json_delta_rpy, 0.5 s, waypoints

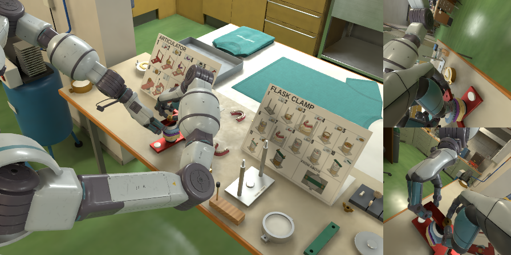R 731 81 124, -1 2 -100, -28 96 2, 9, tips 22 36 134, 28 76 136, 8 56 88. L 656 82 122, 58 -4 -81, 7 100 0, 26, tips 22 -33 153, 30 -80 154, 7 -81 154. Base. Camera -7 -818 1051, 53 55 -64, 72 -69 0

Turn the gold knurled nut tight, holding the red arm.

{"right": {"position": {"x": -0.9, "y": 0.0, "z": 0.1}, "rotation": {"roll": 0.0, "pitch": -0.1, "yaw": 0.0}, "grip": 0.12, "thumb": {"thumb_x": -1.7, "thumb_y": -2.7, "thumb_z": -0.8}, "index": {"index_x": 4.1, "index_y": 3.9, "index_z": -0.8}, "middle": {"middle_x": 0.0, "middle_y": 0.0, "middle_z": 0.1}}, "left": {"position": {"x": -0.2, "y": 0.3, "z": 0.3}, "grip": 0.10, "thumb": {"thumb_x": 2.7, "thumb_y": -17.9, "thumb_z": -5.0}, "index": {"index_x": -0.3, "index_y": 12.1, "index_z": -3.7}, "middle": {"middle_x": -0.6, "middle_y": 5.1, "middle_z": -1.3}}, "base": {"forward": -0.1, "left": 0.2, "turn_left": 0.0}}
